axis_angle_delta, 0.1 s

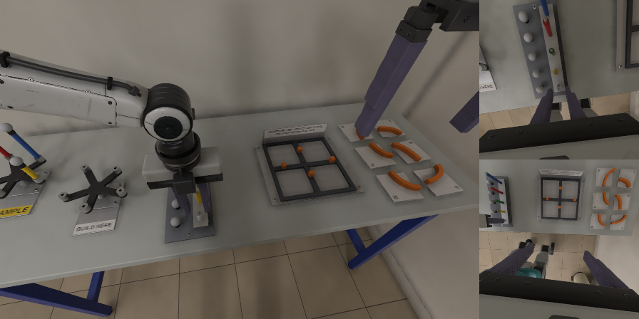R 360 -254 334, 0 0 -100, 0 -100 0, 128. L 390 78 82, 0 0 -100, 9 -100 0, 32. Base. Camera 148 -5 515, 66 -4 -75, -6 -100 0

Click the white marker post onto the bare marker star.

right position: 0.0 0.0 0.0
left position: 0.0 0.0 -0.8
base: 0.0 0.0 0.0
